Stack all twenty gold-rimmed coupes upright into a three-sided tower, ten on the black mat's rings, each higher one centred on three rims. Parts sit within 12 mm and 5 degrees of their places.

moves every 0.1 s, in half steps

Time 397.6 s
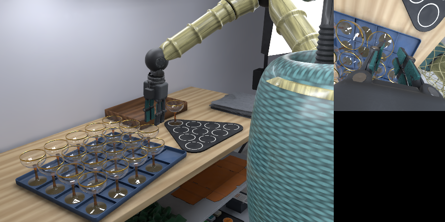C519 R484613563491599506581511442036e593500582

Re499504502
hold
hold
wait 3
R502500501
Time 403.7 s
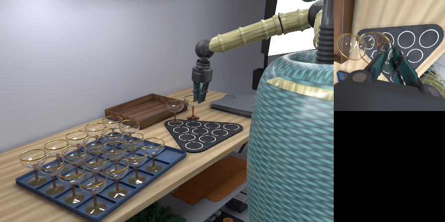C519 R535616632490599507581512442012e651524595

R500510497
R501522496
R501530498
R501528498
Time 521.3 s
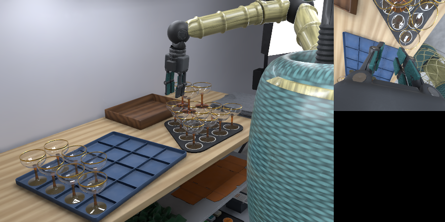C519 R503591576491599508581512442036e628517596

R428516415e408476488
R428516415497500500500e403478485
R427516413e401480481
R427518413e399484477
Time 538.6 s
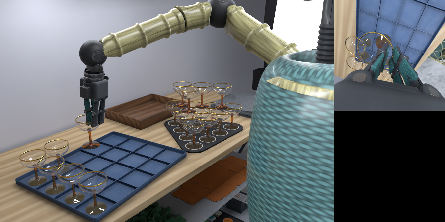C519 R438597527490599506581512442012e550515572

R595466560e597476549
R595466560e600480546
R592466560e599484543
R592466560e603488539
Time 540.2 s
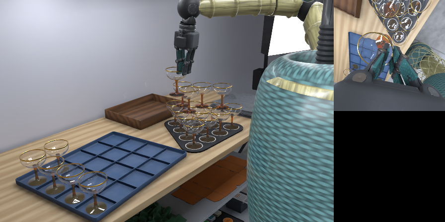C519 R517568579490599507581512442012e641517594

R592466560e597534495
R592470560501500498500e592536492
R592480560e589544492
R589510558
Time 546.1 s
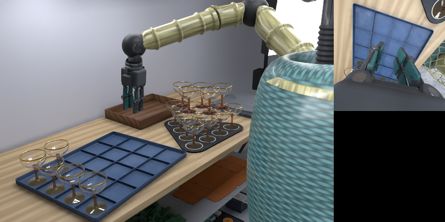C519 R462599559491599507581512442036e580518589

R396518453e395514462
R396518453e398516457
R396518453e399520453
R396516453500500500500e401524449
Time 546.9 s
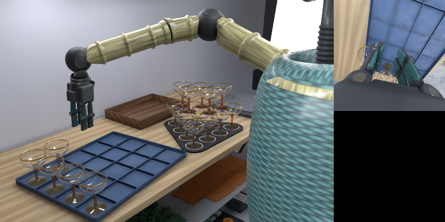C519 R418606538492600506581510442036e536528567

R413526463e427536441
R432530471e442534451
R456530483e463528469
R477528494e480520486
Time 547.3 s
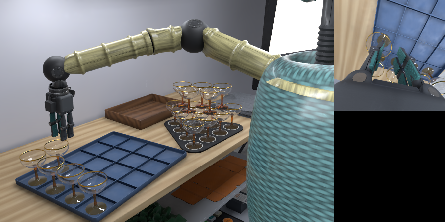C519 R403612531492600506581510442036e523536556

R493516500e494510498
R499504502
hold
hold
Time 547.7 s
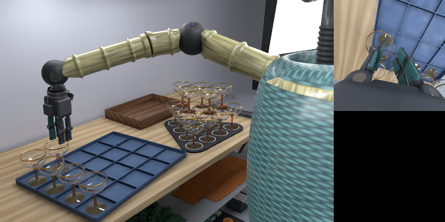C519 R402614531491599506581511442036e522537556

hold
hold
R502500501
hold
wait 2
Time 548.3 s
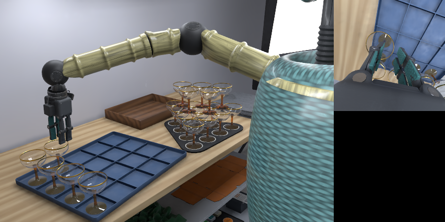C519 R402614531491599506581511442036e522537556

R500514500
R500528500
R500540500
R500540500
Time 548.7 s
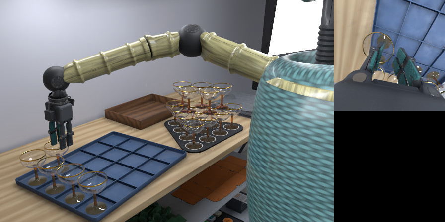C519 R402621532491599506581511442036e521539556

R501534498
R501522498
R500512500e499512504
hold
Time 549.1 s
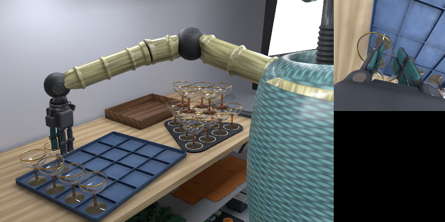C519 R402625532491599506581511442036e521542556

hold
R501498498500500500465
R501498498
hold
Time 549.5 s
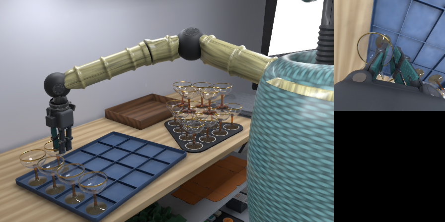C519 R402625532491599506581511442012e521542557

hold
hold
hold
R500484500
R500464500
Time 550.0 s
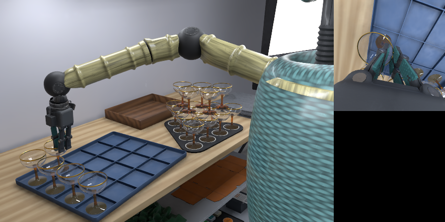C519 R402623532491599506581511442012e521541557

R502434501
R510414503e518458503
R534412512e537452521
R559426524e558448539
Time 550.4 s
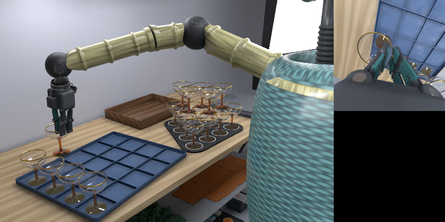C519 R407607533491599507581511442012e525532558

R582448533e574452555
R594466537500500500500e584458562
R600478539e588466563
R601482540e590470559
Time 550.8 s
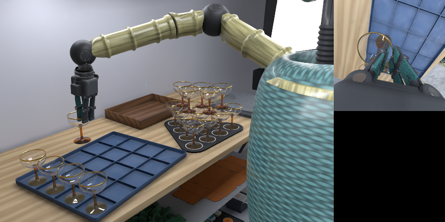C519 R426599541490599507581512442012e543523571

R601484540e594472554
R601484540e595476550
R600484539e597480547
R601482540e596484544
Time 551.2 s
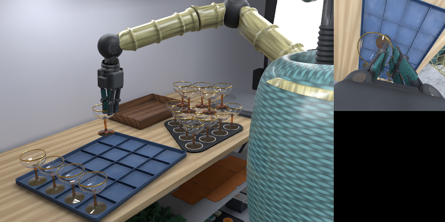C519 R448596550490599507581512442012e563518582

R601482540500500500500e600486542
R601484540e601490537
R600484539e602492533
R600484539501500498500e602496529
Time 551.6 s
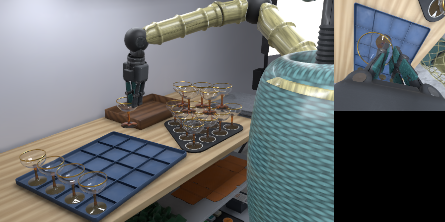C519 R469592559489599507581513442012e586515590

R601482540e605498525
R603484539e607504522
R601482540e609506519
R600484539e609512516
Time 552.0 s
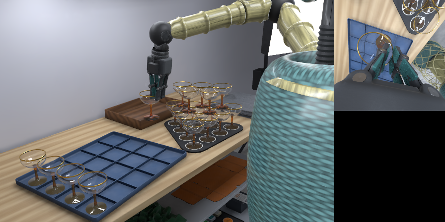C519 R491589567489599508581513442012e609516595

R600482539500500500500e611516513
R601484540e612520508
R601482540e611522503
R600484539e610528500
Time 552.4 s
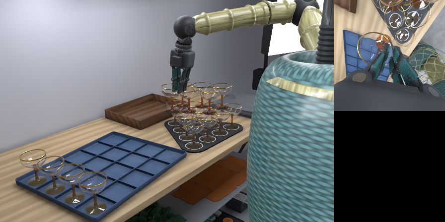C519 R513585576489599508581514443012e633520597

R598488538e607534498
R595494538e602538494
R580510532e587540495
R561524524e561538497
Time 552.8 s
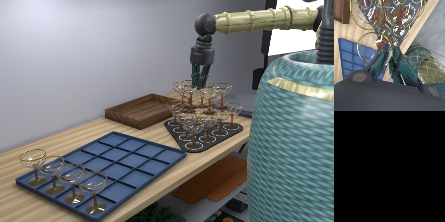C519 R531586583489599508581514443012e655528596

R535530513
R515528506
R503516500
hold
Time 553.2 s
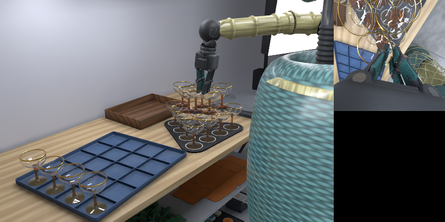C519 R534590584490599508581513443012e660532596

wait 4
R500498497
hold
hold
R498498499
hold
R498500499
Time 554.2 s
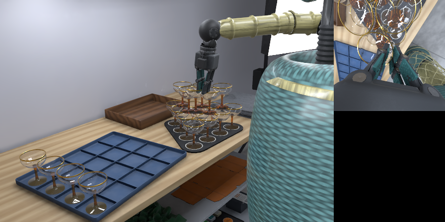C519 R534590584490599508581513442012e659532596

R500512497
R502522497
R502528497
R501528498
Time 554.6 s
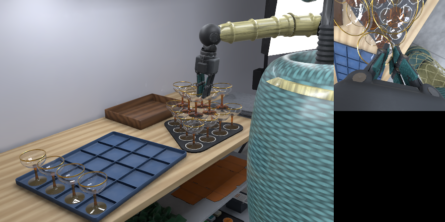C519 R535595584490599508581513442012e660533596

R500524497
R500516497
hold
R500502500
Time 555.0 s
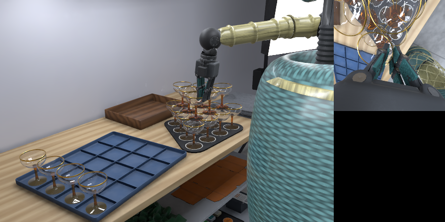C519 R535598584489599508581513443012e659534597

hold
hold
R498500499
hold
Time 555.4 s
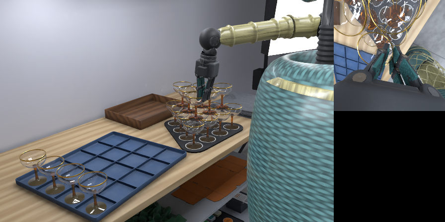C519 R535598584490599508581513442012e659534597

hold
hold
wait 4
R498500499500500500524
hold
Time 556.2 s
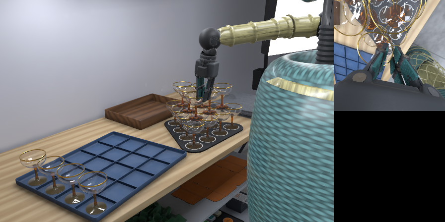C519 R534598584490599508581513442026e659534597

hold
hold
R501498498
hold
hold
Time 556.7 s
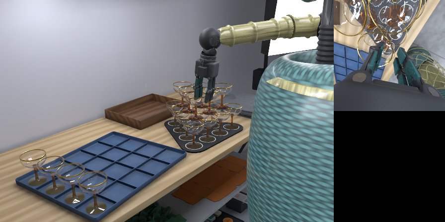C519 R535598584490599508581513442036e659534597

R498496499
R500480500
R498462496
R481448474
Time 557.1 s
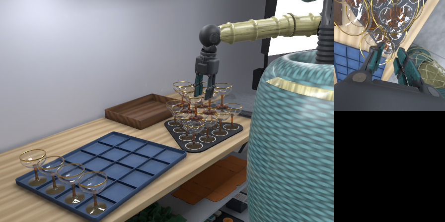C519 R535594584490599508581513442036e659532596

R461448448
R443472428e428452501
R434500416e412458504
R432514413e404458501
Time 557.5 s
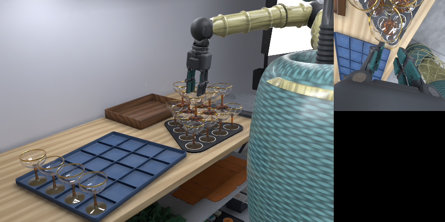C519 R524588570490599508581513443036e646522596

R433516411e402460497
R434514409e398462491
R433514411500500500500e395464489
R432516413e391468484
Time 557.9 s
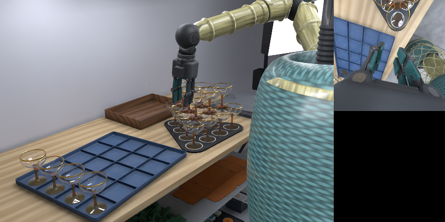C519 R510591551490599508581513443036e624513594

R430516411e391472481
R432516413497500500500e391476477
R433516411e390478471
R433516411e392480465
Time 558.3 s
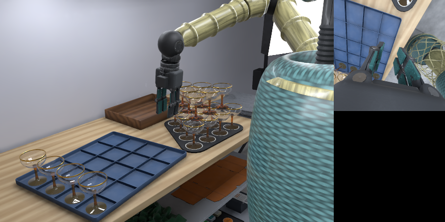C519 R495594532491599508581512442036e600507589

R430514411e393484461
R430514411e392488458
R430516411e395490455
R432516413e398494450
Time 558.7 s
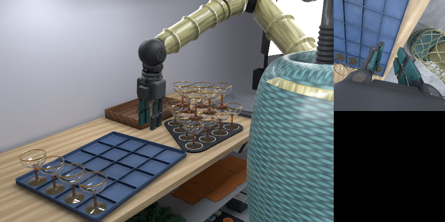C519 R481598513491599507581512442036e576504579

R432516413e401498447
R433516411e403502443
R432516410e405504440
R430514411e408508437
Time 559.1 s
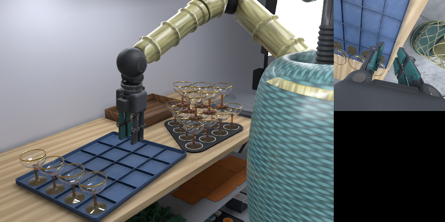C519 R467601494491599507581511442036e555504567

R432516413e413510436
R434522414497500500500e415516433
R437528419e421520434
R448536436e433524445
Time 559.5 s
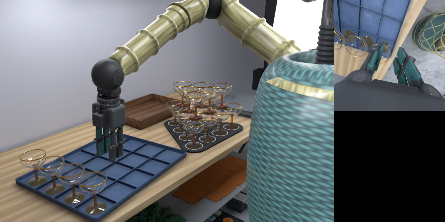C519 R453606476492599506581510442036e537507552

R462544453e447526460
R479540475e466522478
R490532490e483516490
R497518498e494508498
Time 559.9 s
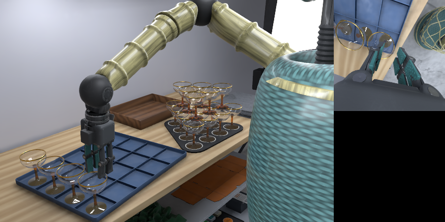C519 R447614469491599506581511442036e529511546

Re497504500
hold
hold
hold
hold
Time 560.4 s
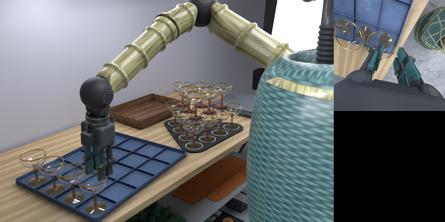C519 R447615469491599506581511442036e528512546

R501512498
R501526498
R501538498e488516496
R500540500e487520498
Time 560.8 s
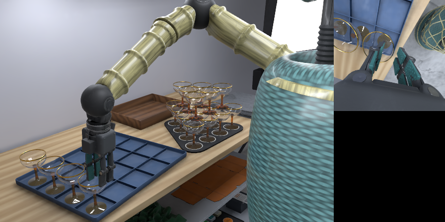C519 R447619469491599506581511442036e527513546

R500534500e488518499
R500522500e491512499
R500510500e496504499
Re498502499
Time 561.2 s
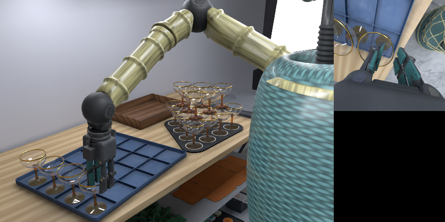C519 R447625469491599506581511442036e525516546

hold
R500500500500500500464
hold
hold
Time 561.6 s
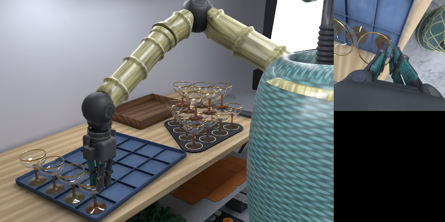C519 R447625469491599506581511442012e525516546

hold
hold
hold
R500482500
R502460501
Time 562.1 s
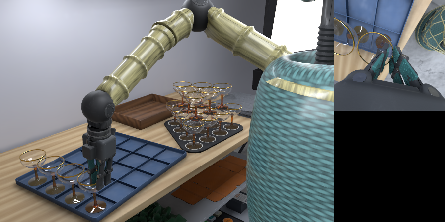C519 R447622469491599506581511442012e525515546

R503430502e524470505
R506410509e534464512
R518408533e549460528
R534420559e565464546
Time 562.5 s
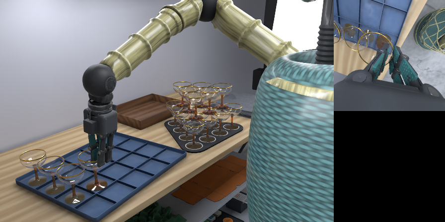C519 R450605473491599506581511442012e533508549

R546440580e576474562
R554460593e583484566
R555468595e586488566
R555470595503500500500e587492564
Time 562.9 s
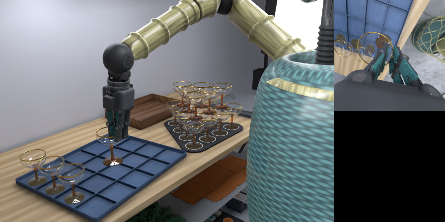C519 R461595493490599506581511442012e551503563

R554468597e589494561
R557470597e592498558
R557470597e595500556
R555470595e596502551
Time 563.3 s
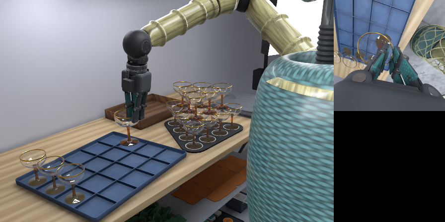C519 R473589514490599507581512442012e571503576

R555470595e597506547
R554470597e598510542
R555470598e598512538
R555468595e596514534
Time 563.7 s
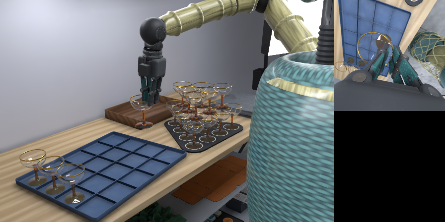C519 R485582534490599507581512442012e592505586

R555468595502500501500e594516530
R554470597e594518527
R554470597e590520522
R555470595e586522517
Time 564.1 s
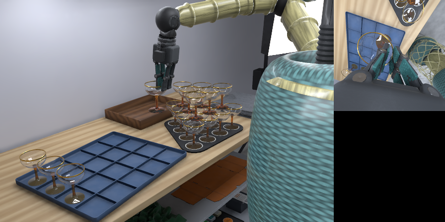C519 R496576555489599507581513442012e612509592

R555470595e583524515
R555468595e580524512
R554468597e575524509
R554468597e571524507
